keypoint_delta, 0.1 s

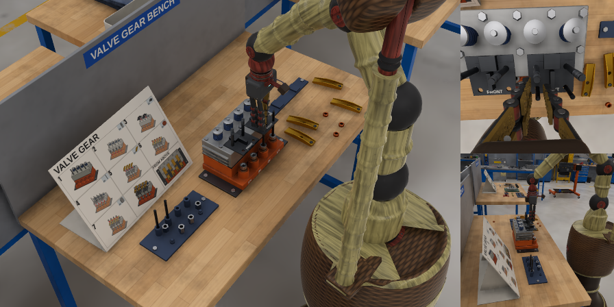R 70 1268 1355, 2 100 0, 59 -1 81, 20. Base. Camera 1451, -2 72 69, 100 2 0

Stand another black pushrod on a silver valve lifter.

R500499500 B500500500
